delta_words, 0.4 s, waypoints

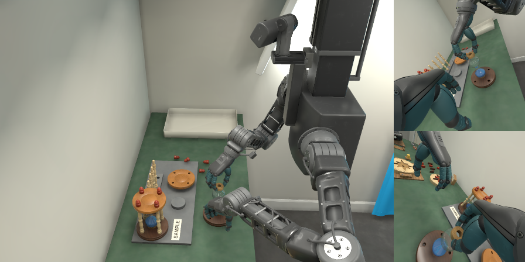R 79 1010 1103, -1 100 -1, -87 -1 -50, 29, tips 15 25 124, 21 69 126, 4 70 125, -13 64 122. L 73 1008 915, 0 100 1, 53 1 -85, 66, tips 15 -7 124, 21 -87 126, 4 -88 125, -12 -88 122. Base. Camera 1184, -1 56 83, 100 1 0

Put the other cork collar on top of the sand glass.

R left 2 down 7 tipnear 2 tipright 2 close 15t501512497i499491498m500495499r500500500 L right 0 tipaway 0 open 1t500501500i501500500m500500500r500500500
